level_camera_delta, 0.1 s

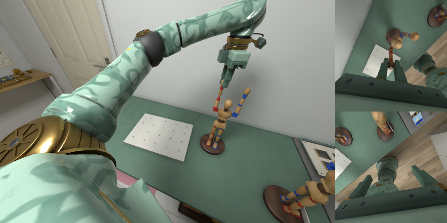R 336 185 0, -1 100 0, 67 1 -74, 110. L 218 209 422, -1 100 -1, -4 -1 -100, 17. Base. Head 48 40. Camera 587, 0 64 76, 100 0 0

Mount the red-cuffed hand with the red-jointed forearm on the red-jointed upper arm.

R500500500 L501509500500500500483 B500500500
